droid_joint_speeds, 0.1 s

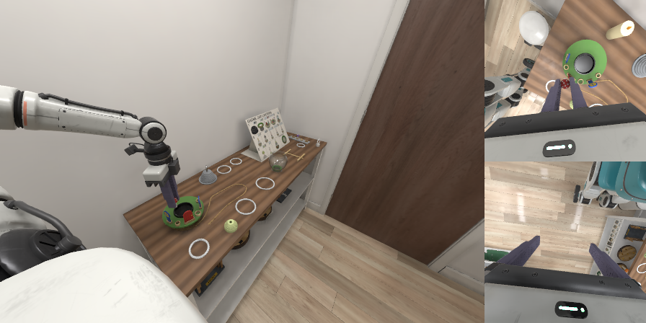R joints 153 69 -115 122 -54 107 -126, 295 -304 376, 0 0 -100, 0 100 0, 128. L joints 20 118 -39 116 108 -65 -42, 294 501 176, 0 0 -100, 76 65 0, 22. Torso joints 399. Base. Head 40 32. Camera 138 58 590, 65 55 -53, 64 -77 0

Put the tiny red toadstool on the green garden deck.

[0.01, 0.01, 0.00, 0.01, 0.01, 0.01, 0.01, 0.00, 0.01, 0.01, -0.02, 0.01, 0.01, 0.01, -0.01, 0.99, 0.000, -0.020, 0.000, 0.00, 0.00, 0.00]
